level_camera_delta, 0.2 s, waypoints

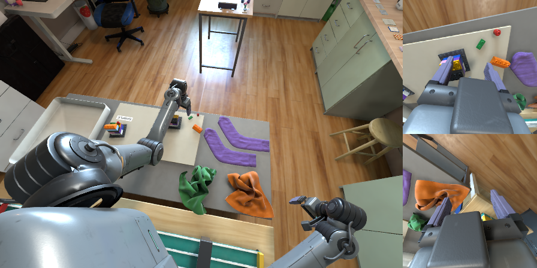R 423 716 -11, 0 100 0, 60 0 -80, 94. L -114 796 556, 0 100 0, 87 0 -50, 75. Base. Head 53 64. Camera 910, 0 90 44, 100 0 0

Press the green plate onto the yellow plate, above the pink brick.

R500500500 L524518504500519500460 B500500500
